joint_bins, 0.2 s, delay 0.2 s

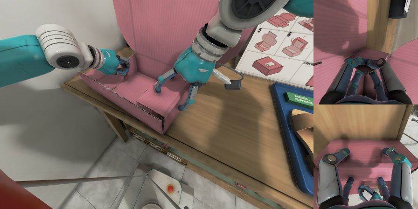R joints 72 19 -83 95 67 -63 -31, 377 60 93, 6 31 -95, -55 80 23, 96, tips 0 -55 123, 55 0 124, 0 54 124, -54 0 123. L joints 2 43 -28 118 8 -52 -95, 456 295 65, 77 -11 -63, 54 64 55, 0, tips 0 6 121, 7 0 122, 0 -7 123, -7 0 122. Torso joints 479. Base. Head 22 51. Camera 146 29 306, 58 24 -78, 38 -93 0

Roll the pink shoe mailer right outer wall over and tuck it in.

128 127 126 126 128 126 127 186 128 128 128 128 128 128 128 128 128 128 128 128 128 128 128 128 128 128 128 0 128 128 128 128 128 128 128 128 128 128 128 128 128 128 128 128 128 128
